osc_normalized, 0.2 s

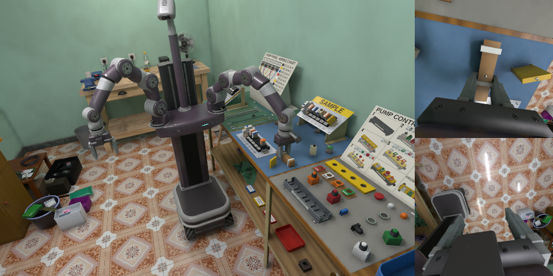R 241 -497 140, 0 0 -100, 0 -100 0, 94. L 514 380 30, 0 0 -100, -3 -100 0, 32. Base. Camera 1386 -256 776, -83 22 -51, 31 94 -10

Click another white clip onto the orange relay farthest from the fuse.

[0.000, 0.000, 0.000, 0.000, 0.000, 0.000, -1.00, 0.000, 0.005, 0.123, 0.000, 0.000, 0.000, 0.97, 0.000, 0.000, 0.000]
